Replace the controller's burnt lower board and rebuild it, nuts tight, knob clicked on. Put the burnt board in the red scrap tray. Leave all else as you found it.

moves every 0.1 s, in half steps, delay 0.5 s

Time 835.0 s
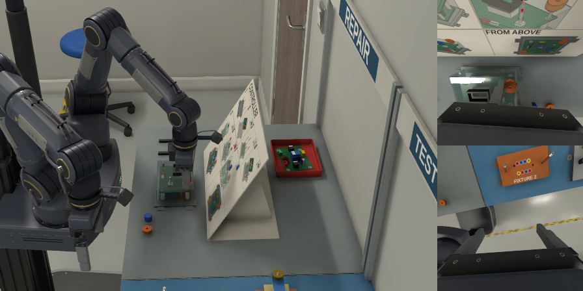C533 R433733508500600500492500400110e380658563 L479769613501600500473500404024e427666653

L499498501500614500500
L500498503500614500500
L500498503500614500500e524506525
L500498503500614500500
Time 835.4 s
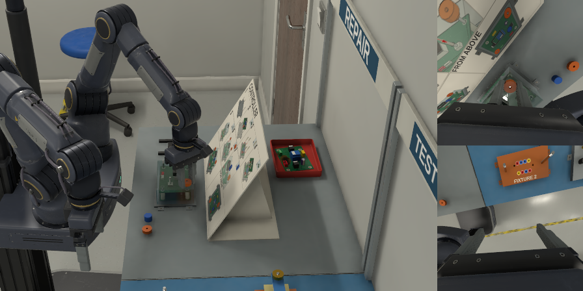C533 R433733508500600500492500400110e380658563 L479769613500600500406500467024e434666660

L500498503500610500500
L500498503500590500500
L500498503500568500500
L500498503500556500500
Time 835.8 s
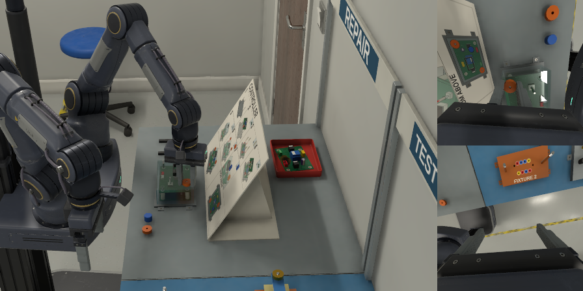C533 R433733508500600500492500400110e380658563 L479769613500600500408500539024e440667666

L500498503500554500500
L500498503500554500500
L500498503499552499500
L499498501499540499500
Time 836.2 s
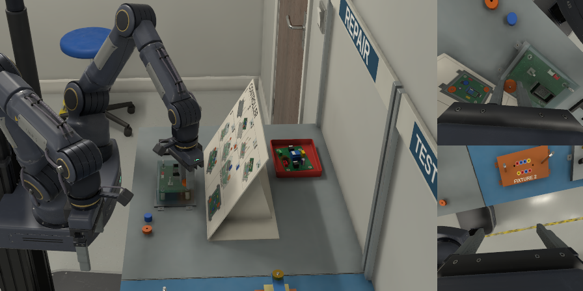C533 R433733508500600500492500400110e380658563 L479769613500600500458500591024e445669671

L499498501500526500500
L499498501500520500500
L499498501500518500500
L500498503500518500500
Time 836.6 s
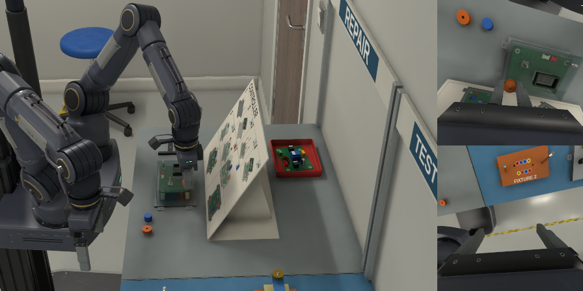C533 R433733508500600500492500400110e380658563 L479769613500600500494500600024e447670673

L500498503500520500500
L500498503499520499500
L500498503499520499500
L499498501500520500500
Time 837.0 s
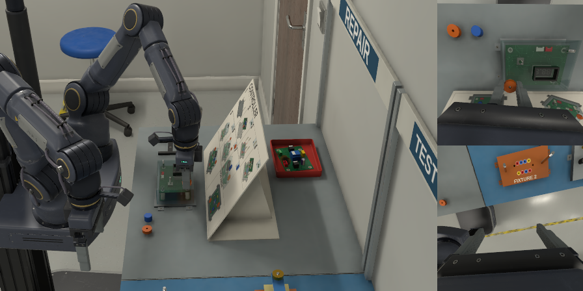C533 R433733508500600500492500400110e380658563 L479769613500600500507500600024e449671674

L499498501500496500500
hold
hold
hold
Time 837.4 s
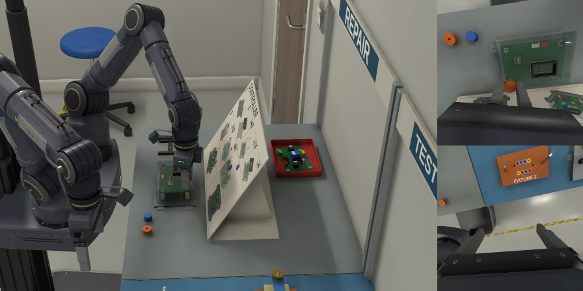C533 R433733508500600500492500400110e380658563 L479769613500600500520500598024e450672675

hold
L499498501500498500514
hold
hold
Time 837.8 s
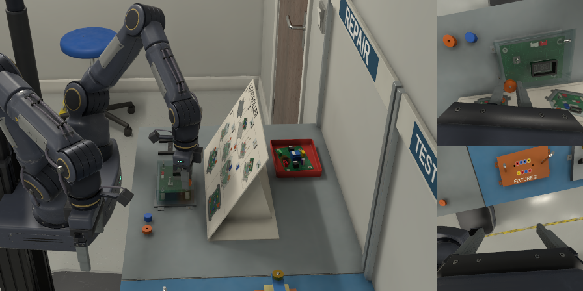C533 R433733508500600500492500400110e380658563 L479769613500600500519500598024e450672675

hold
hold
L497500503
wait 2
L497494503
L497476503
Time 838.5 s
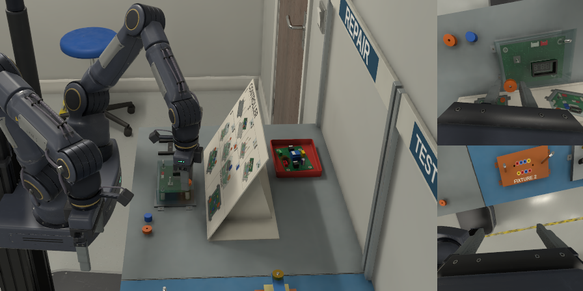C533 R433733508500600500492500400110e380658563 L480769613500600500519500598038e450672675

L497458500499492499500
L488458489499454499500
L478470477500412500500
L469482463501392501500
L461486453500386500500
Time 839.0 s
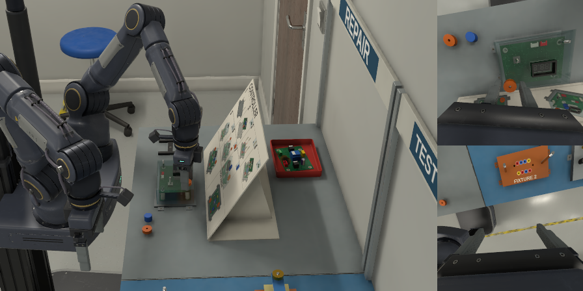C533 R433733508500600500492500400110e380658563 L479767614500600500519500598038e449671676

L458492451500388500500
L458498451499388501500
L461512453499388501500e459498441
L461526456500386500500
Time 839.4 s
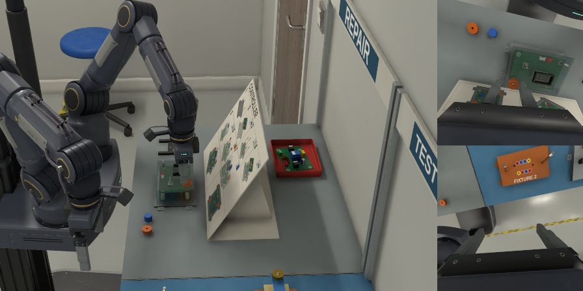C533 R433733508500600500492500400110e380658563 L475760608500600500465500594038e443668671

L464532459500388500500
L464534459500386500500
L464534459500386500500
L464536459500386500500
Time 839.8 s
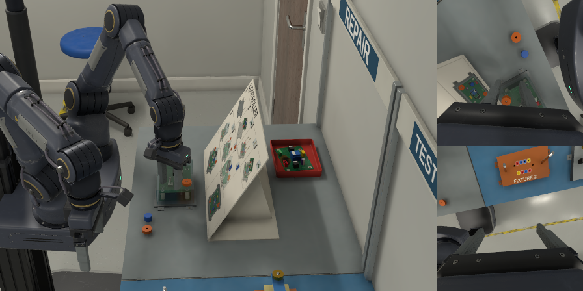C533 R433733508500600500492500400110e380658563 L467760597500600499407500536038e434666660

L470536464499390499500
L475538468499390499500
L479536478499386501500e454526450
L485528486499394501500
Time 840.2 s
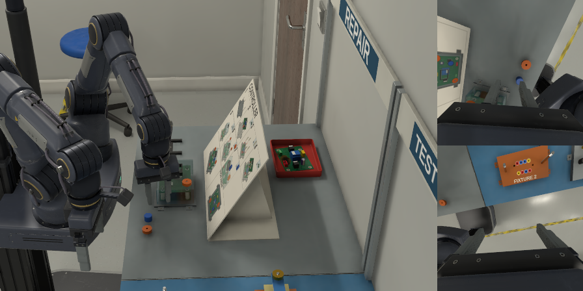C533 R433733508500600500492500400110e380658563 L459768588500600500411500454038e426669646

L493514496499434499500
L497502500499478499500
hold
L500500503500500500500
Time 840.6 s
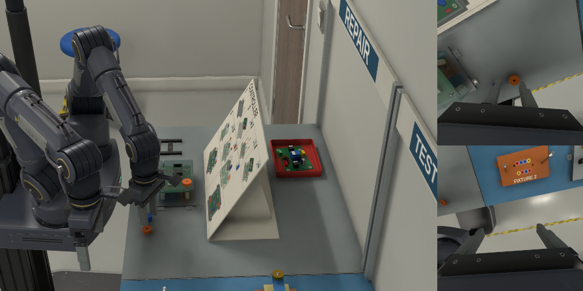C533 R433733508500600500492500400110e380658563 L454776581500600500475500403038e416674635

hold
hold
L499512501
L500526503
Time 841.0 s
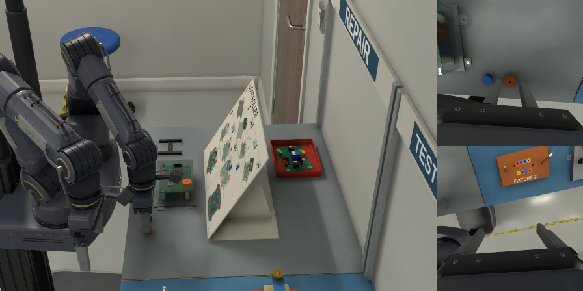C533 R433733508500600500492500400110e380658563 L453778580500600499504499400038e413675632

L500526503
L499514501
L497506500
hold
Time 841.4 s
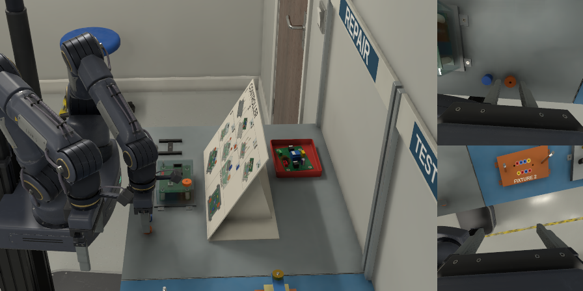C533 R433733508500600500492500400110e380658563 L453779580500600500504500400038e413676631

hold
L499498501500500500477
hold
hold
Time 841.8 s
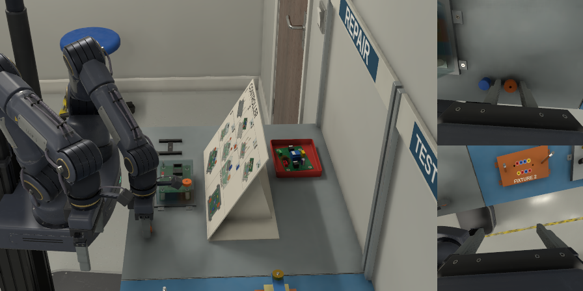C533 R433733508500600500492500400110e380658563 L453783580500600500504500400038e414678630

hold
hold
hold
hold
hold
